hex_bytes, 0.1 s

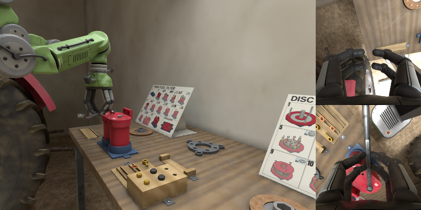R -221 131 707, 0 100 -2, -99 0 14, 6, tips 18 -11 146, 18 10 145, -18 11 145, -18 -11 145. L -367 77 1182, 0 100 -1, 33 0 -94, 15, tips 19 15 131, 18 -16 131, -18 -15 131, -18 16 131. Base. Camera 1109, 0 14 99, 100 -2 0

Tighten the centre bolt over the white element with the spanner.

800800800800800800FFF800800800800800800800800800800800800800800800800800800E14800800800800800800800800800800800800800800800
